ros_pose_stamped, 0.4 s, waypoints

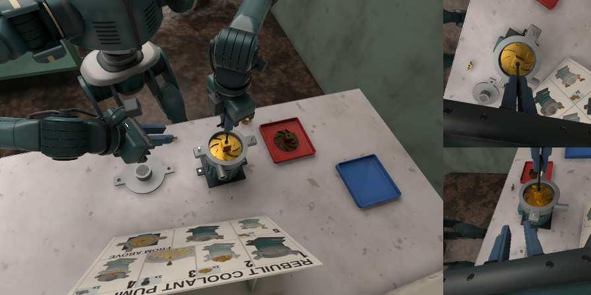R 456 -103 227, 0 76 -65, 100 0 1, 22. L 523 29 234, 2 1 -100, 99 -11 2, 5. Base. Camera 756 -215 705, -35 36 -86, 62 78 7
right_pose: {position: {x: 0.4556, y: -0.1025, z: 0.2268}, orientation: {x: -0.639, y: -0.645, z: -0.299, w: 0.295}}
right_gripper: {position: 0.0225}
left_pose: {position: {x: 0.5231, y: 0.0285, z: 0.2337}, orientation: {x: 0.745, y: 0.667, z: 0.011, w: 0.002}}
left_gripper: {position: 0.0045}
base: {forward: 0.0000, left: 0.0000, turn_left: 0.000}

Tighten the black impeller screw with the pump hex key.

right_pose: {position: {x: 0.4561, y: -0.1025, z: 0.2266}, orientation: {x: -0.639, y: -0.645, z: -0.299, w: 0.295}}
left_pose: {position: {x: 0.5220, y: 0.0287, z: 0.2294}, orientation: {x: 0.843, y: 0.537, z: 0.005, w: -0.002}}
left_gripper: {position: 0.0003}
base: {forward: 0.0000, left: 0.0001, turn_left: 0.000}
